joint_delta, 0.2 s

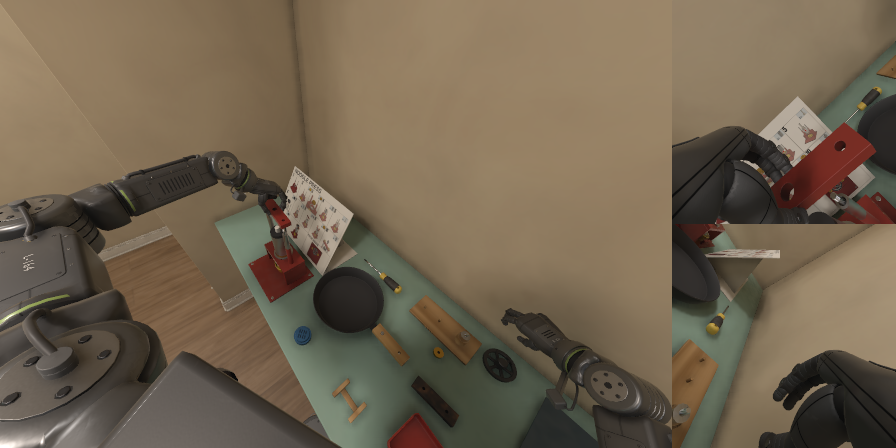R joints -3 28 5 108 54 -54 -53, 502 -279 229, 42 -4 -91, 65 72 26, 29, tips 12 19 104, 20 60 105, 5 60 105, -9 33 55, -18 33 50. L joints 70 79 -77 90 103 -49 -27, 524 419 354, 0 -1 -100, -86 51 -1, 27, tips 12 -20 104, 20 -59 106, 5 -59 105, -8 -35 48, -18 -35 43. Torso joints 929. Base. Camera 128 35 802, 65 29 -70, 41 -91 0

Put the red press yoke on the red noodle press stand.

R499501501502501499501499t500500500i500499500r500500500l500500500 L510455462375554515419485t502479493i498512497m499509497r500500500l500500500 T499 B500500500
